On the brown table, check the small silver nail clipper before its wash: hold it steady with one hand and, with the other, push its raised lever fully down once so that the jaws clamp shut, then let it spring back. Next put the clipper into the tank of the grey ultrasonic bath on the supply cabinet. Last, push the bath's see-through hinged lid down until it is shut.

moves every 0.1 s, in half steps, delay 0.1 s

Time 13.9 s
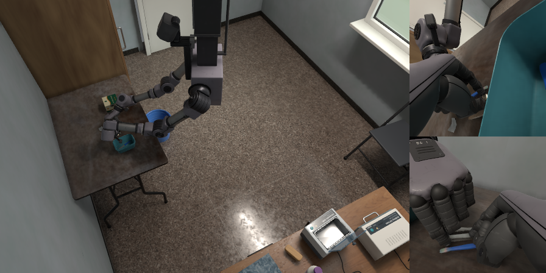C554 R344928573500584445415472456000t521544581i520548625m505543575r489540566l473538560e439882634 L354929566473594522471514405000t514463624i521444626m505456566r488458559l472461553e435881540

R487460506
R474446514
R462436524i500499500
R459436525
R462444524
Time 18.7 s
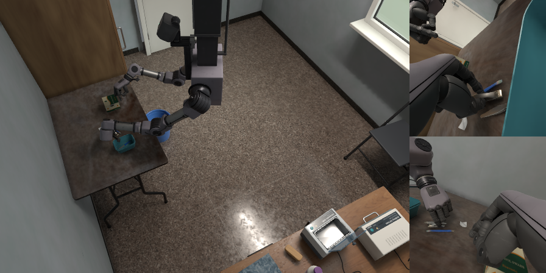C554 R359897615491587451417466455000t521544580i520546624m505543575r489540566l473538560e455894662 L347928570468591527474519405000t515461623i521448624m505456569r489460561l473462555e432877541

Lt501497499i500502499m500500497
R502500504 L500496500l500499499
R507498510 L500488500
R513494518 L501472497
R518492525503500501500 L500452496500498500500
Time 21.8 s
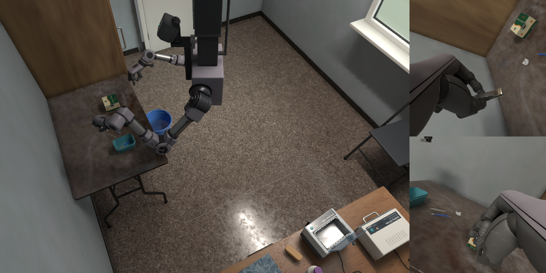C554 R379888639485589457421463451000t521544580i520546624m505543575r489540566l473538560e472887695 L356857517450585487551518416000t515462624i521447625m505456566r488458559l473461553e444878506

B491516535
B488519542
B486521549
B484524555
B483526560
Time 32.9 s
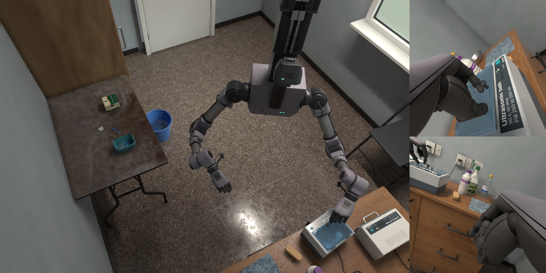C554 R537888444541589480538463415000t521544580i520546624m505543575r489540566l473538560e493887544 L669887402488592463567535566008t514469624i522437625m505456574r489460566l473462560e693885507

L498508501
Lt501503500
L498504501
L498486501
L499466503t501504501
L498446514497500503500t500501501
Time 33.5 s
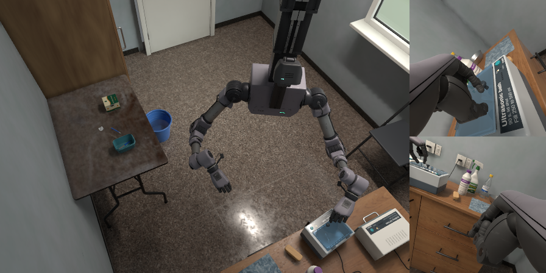C554 R537888444541589480538463415000t521544580i520546624m505543575r489540566l473538560e493887544 L668884402488592464567534566010t515471624i522437625m505456574r489460566l473462560e693884506

L495440533497502508500
L492452559495504513500t500499500
L486466575495504518500
L484476575496504520500
L485480564495504518500
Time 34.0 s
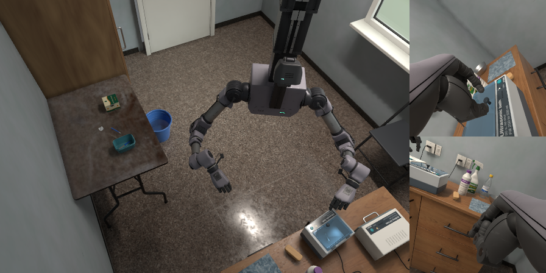C554 R537888444541589480538463415000t521544580i520546624m505543575r489540566l473538560e493887544 L665872417477589460564545563010t515471625i522437625m505456574r489460566l473462560e712877520

L491490537
L496498511500502504500
L497500499
hold
hold
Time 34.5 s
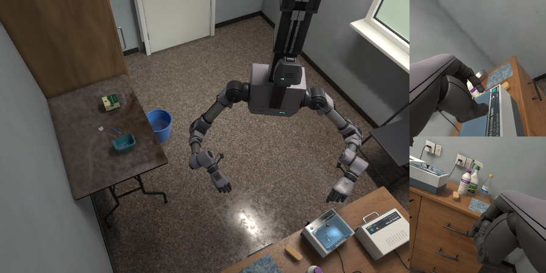C554 R537888444541589480538463415000t521544580i520546624m505543575r489540566l473538560e493887544 L663871422472587459562549561010t515471625i522437625m505456574r489460566l473462560e719872526

hold
hold
L502502499
hold
L501500502
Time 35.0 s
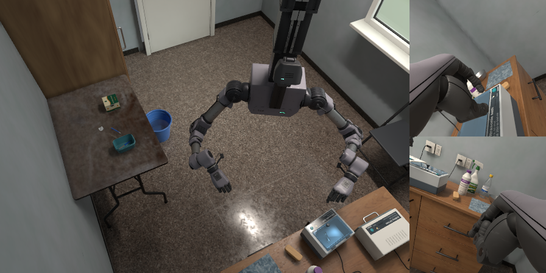C554 R537888444541589480538463415000t521544580i520546624m505543575r489540566l473538560e493887544 L664871422472587459562549561010t515471625i522437625m505456574r489460566l473462560e719872526

hold
L500500500
hold
hold
hold
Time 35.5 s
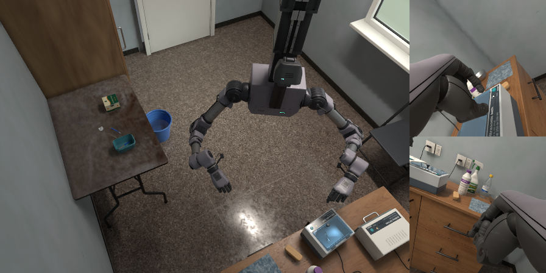C554 R537888444541589480538463415000t521544580i520546624m505543575r489540566l473538560e493887544 L664871422472587459562549561010t515471625i522437625m505456574r489460566l473462560e719872526

hold
hold
hold
hold
hold
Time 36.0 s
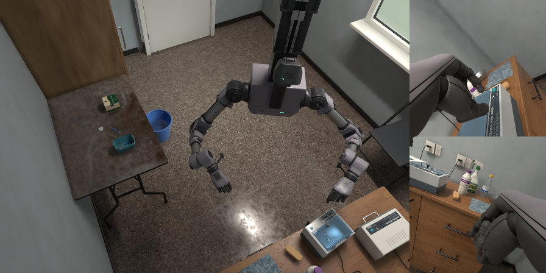C554 R537888444541589480538463415000t521544580i520546624m505543575r489540566l473538560e493887544 L664871422472587459562549561010t515471625i522437625m505456574r489460566l473462560e719872526

done
